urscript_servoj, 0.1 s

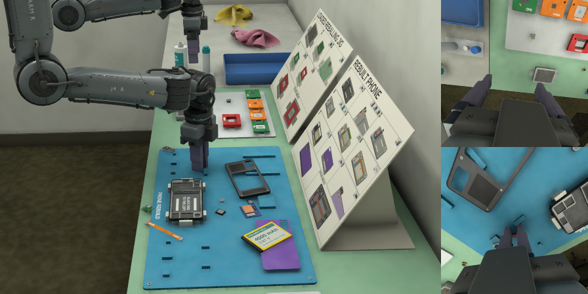R joints -6 7 -21 90 -27 -80 78, 343 -125 13, 0 0 -100, -50 -87 0, 14. L joints -15 -3 14 117 11 -101 -28, 330 335 146, 2 -2 -100, -4 -100 2, 94. Torso joints 609. Base. Camera 358 -1350 706, 3 88 -47, 100 -3 -1
servoj([-0.1085, 0.1250, -0.3612, 1.5671, -0.4714, -1.4019, 1.3600]) # right
rq_move(216) # right
servoj([-0.2624, -0.0558, 0.2486, 2.0437, 0.1944, -1.7617, -0.4849]) # left
rq_move(0) # left
set_torso([0.609])
set_base([0.000, 0.000, 0.0000])

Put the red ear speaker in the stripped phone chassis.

servoj([-0.1203, 0.1141, -0.3458, 1.5957, -0.4673, -1.4274, 1.3678]) # right
rq_move(220) # right
